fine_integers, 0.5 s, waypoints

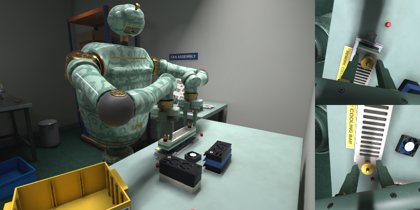R 339 -67 890, -1 1 -100, 98 21 -1, 37. L 371 134 891, 0 -1 -100, 100 -3 0, 37. Base. Camera 671 -682 1179, -50 84 -22, 86 51 -1
33892,-6717,89035,-19656,-24342,-8,3708,37052,13351,89069,22507,21786,-90,3706,0,0,0

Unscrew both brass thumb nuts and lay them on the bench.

33879,-6739,89055,-19853,-24209,-28,1208,36991,13361,89091,22724,21552,-84,1206,21,-19,1
